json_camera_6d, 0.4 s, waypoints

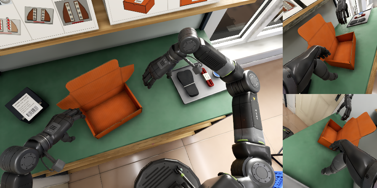R 76 -57 747, 0 37 93, -89 42 -16, 85, tips 15 -3 125, 21 97 126, 4 97 126, -13 97 121, -28 97 106. L -250 130 663, 16 22 96, -35 92 -16, 73, tips 15 -3 124, 21 -91 126, 4 -91 125, -12 -91 122, -27 -92 108. Base. Camera 1652, 3 -39 -92
{"right": {"position": [0.076, -0.057, 0.747], "rotation": [0.449, 0.831, -0.329, -0.894, 0.419, -0.161], "gripper": 0.085, "thumb": [0.015, -0.003, 0.125], "index": [0.021, 0.097, 0.126], "middle": [0.004, 0.097, 0.126], "ring": [-0.013, 0.097, 0.121], "little": [-0.028, 0.097, 0.106]}, "left": {"position": [-0.250, 0.130, 0.663], "rotation": [0.923, 0.310, -0.226, -0.349, 0.924, -0.155], "gripper": 0.073, "thumb": [0.015, -0.003, 0.124], "index": [0.021, -0.091, 0.126], "middle": [0.004, -0.091, 0.125], "ring": [-0.012, -0.091, 0.122], "little": [-0.027, -0.092, 0.108]}, "base": [0.000, 0.000, 0.000]}

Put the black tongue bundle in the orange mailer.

{"right": {"position": [0.185, -0.075, 0.767], "rotation": [0.371, 0.859, -0.353, -0.928, 0.333, -0.165], "gripper": 0.085, "thumb": [0.015, -0.003, 0.125], "index": [0.021, 0.097, 0.126], "middle": [0.004, 0.097, 0.126], "ring": [-0.013, 0.098, 0.121], "little": [-0.028, 0.098, 0.106]}, "left": {"position": [-0.295, 0.155, 0.642], "rotation": [0.993, -0.093, -0.078, 0.066, 0.951, -0.301], "gripper": 0.073, "thumb": [0.015, -0.003, 0.124], "index": [0.021, -0.091, 0.125], "middle": [0.004, -0.091, 0.125], "ring": [-0.013, -0.091, 0.122], "little": [-0.028, -0.092, 0.108]}, "base": [0.000, 0.000, 0.000]}
